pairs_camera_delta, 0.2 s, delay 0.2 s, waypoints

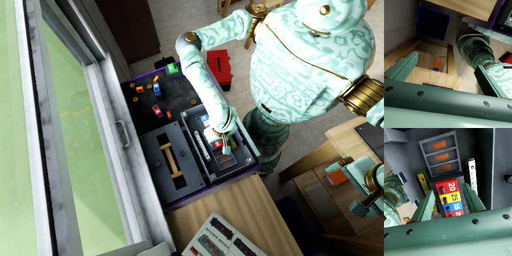R 110 51 841, 8 40 91, -92 38 -9, 54. L 409 161 556, 9 39 92, -44 -81 39, 110. Base. Camera 907, -8 -40 -91

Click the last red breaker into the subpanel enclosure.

R: position x=-31 y=-26 z=-11 rotation rx=+0.7 ry=+3.5 rz=+7.9 grip=+4 | L: position x=+0 y=+0 z=+0 rotation rx=+0.1 ry=-0.1 rz=+0.0 | base forward=+0 left=+0 turn_left=+0.1
